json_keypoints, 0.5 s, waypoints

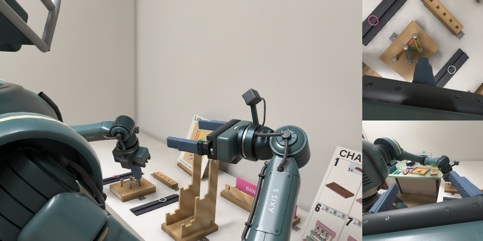R 391 -98 340, -32 95 -7, 94 32 9, 110. L 478 277 78, 36 21 -91, 51 -86 0, 0. Base. Camera -9 -586 530, 59 77 -25, 80 -60 3
{"right": {"points": [429.3, -211.5, 348.2, 330.1, -118.9, 333.8, 452.6, -77.1, 345.9]}, "left": {"points": [434.7, 251.1, 186.8, 483.4, 267.9, 78.0, 473.3, 285.2, 78.0]}, "base": [0.0, 0.0, 0.000]}

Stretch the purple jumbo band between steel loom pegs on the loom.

{"right": {"points": [429.2, -211.4, 348.3, 330.0, -118.8, 333.9, 452.5, -77.0, 346.0]}, "left": {"points": [423.6, 267.5, 183.6, 472.3, 284.3, 74.8, 462.1, 301.5, 74.7]}}
